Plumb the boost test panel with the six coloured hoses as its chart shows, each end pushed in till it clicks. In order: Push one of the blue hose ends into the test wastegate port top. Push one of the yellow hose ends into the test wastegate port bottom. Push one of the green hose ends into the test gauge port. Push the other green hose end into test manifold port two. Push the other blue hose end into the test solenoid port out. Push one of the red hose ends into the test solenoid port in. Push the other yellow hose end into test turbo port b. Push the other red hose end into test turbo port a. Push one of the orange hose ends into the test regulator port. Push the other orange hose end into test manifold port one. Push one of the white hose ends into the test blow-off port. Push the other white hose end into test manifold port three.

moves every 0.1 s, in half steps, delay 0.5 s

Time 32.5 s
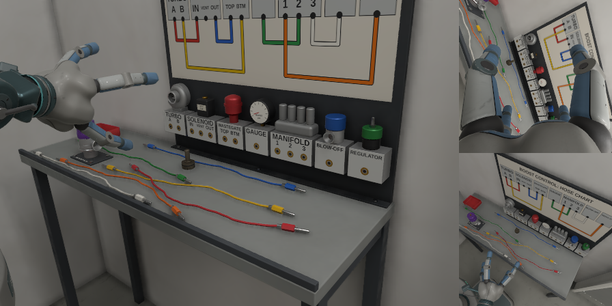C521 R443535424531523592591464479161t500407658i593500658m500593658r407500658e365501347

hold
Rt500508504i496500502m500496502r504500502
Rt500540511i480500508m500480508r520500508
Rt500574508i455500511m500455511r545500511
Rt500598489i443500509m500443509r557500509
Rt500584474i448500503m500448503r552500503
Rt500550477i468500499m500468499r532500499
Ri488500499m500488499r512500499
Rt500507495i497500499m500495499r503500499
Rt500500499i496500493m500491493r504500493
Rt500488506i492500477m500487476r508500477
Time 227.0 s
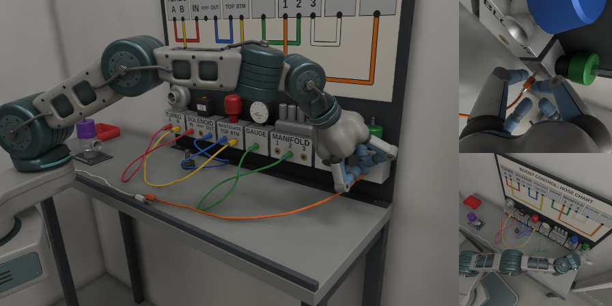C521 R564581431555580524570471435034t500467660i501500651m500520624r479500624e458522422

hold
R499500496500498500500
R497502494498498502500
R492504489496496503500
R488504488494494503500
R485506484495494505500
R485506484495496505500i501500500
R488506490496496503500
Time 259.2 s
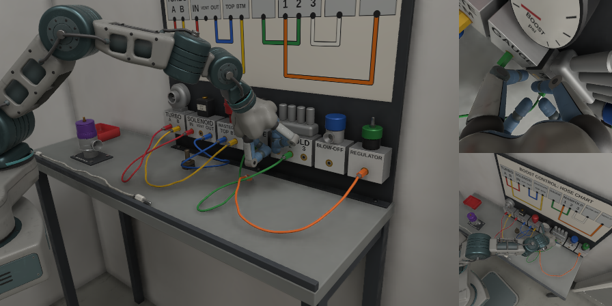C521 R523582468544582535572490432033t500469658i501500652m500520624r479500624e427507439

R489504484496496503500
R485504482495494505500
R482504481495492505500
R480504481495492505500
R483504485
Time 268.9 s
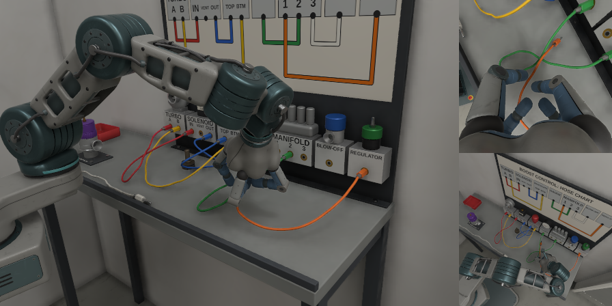C521 R504590437486586549591531472034t500468657i501500652m500520624r479500624e454512411

R500500500
hold
Rt500504502
hold
Rt500504501
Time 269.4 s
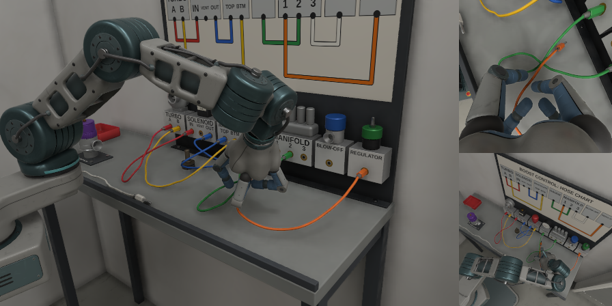C521 R503592440482586548593531478034t500468657i501500652m500520624r479500624e456514413

Rt500504501
Rt500504501
Rt500504501
Rt500504501
Rt500505501
Rt500506500
Rt500508498
Rt500509497
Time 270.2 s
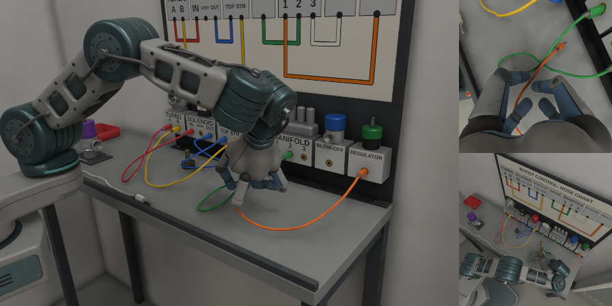C521 R503592440482586548593531478028t500474660i501500652m500520624r479500624e456514413

Rt500509497
Rt500509497
Rt500509497
Rt500510496
Rt500512495
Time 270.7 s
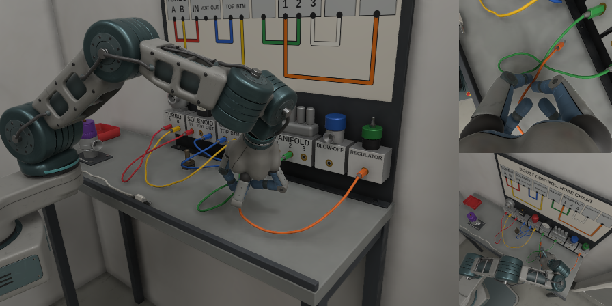C521 R503592440482586548593531478021t500480660i501500652m500520624r479500624e456514413

hold
hold
hold
hold
hold
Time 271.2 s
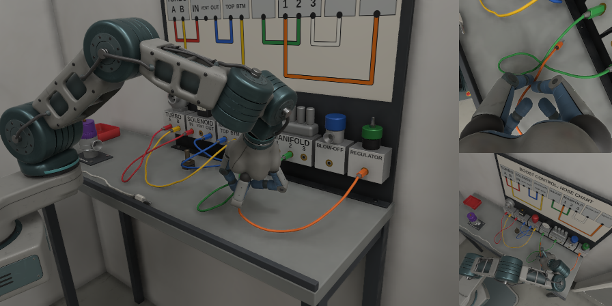C521 R503592440482586548593531478019t500482660i501500652m500520624r479500624e456514413

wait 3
Rt500496499
hold
Rt500496499
Rt500496499
Rt500496499
Rt500496499
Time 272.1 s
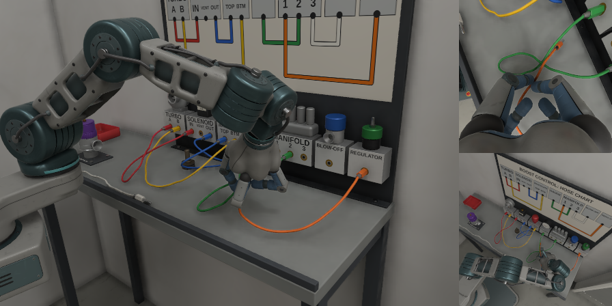C521 R503592440482586548593531478019t500483660i501500652m500520624r479500624e456514413

Rt500496499
Rt500496499
Rt500495499
Rt500495500
Rt500496500
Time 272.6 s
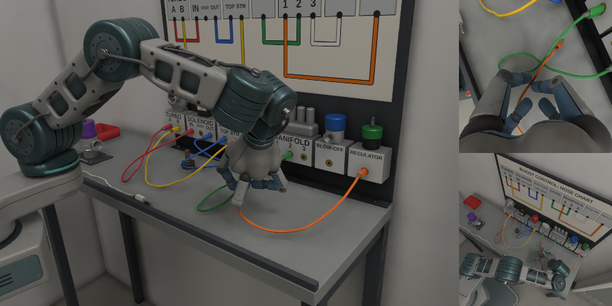C521 R503592440482586548593531478024t500477659i501500652m500520624r479500624e456514413

hold
R500500500498500500500
R500500502491496497500
R503500506485492495500
R502502512479488494500
